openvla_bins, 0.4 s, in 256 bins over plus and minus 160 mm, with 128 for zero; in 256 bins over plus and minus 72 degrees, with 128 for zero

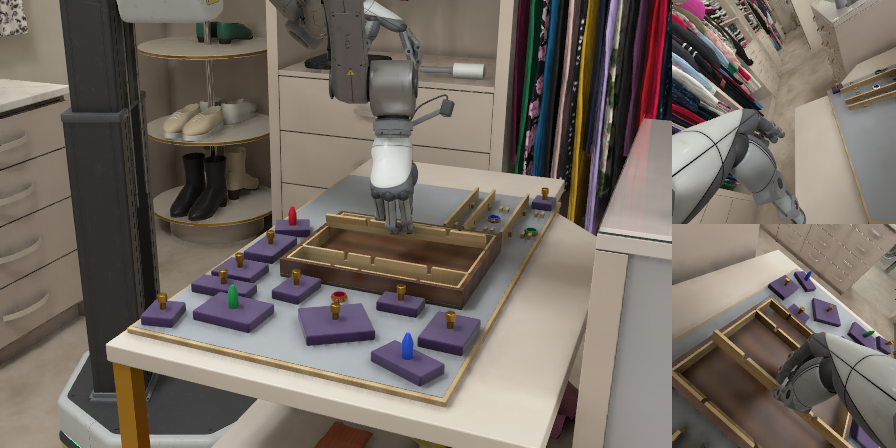R 117 -2 1398, 16 77 61, -24 63 -74, 0, tips 18 44 133, 24 61 134, 4 58 131, -11 43 71. L 110 -344 1816, 0 93 35, -100 0 0, 104, tips 9 10 133, 25 -112 135, 6 -113 135, -11 -113 131. Base. Camera 563, 0 -94 -35

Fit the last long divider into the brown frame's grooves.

127 130 129 129 128 129 0 128 128 128 128 128 128 128 128 128 128 128 128 128 128 128 128 128 128 255 128 128 128 128 128 128 128 128 128 128 128 128 128 128 128
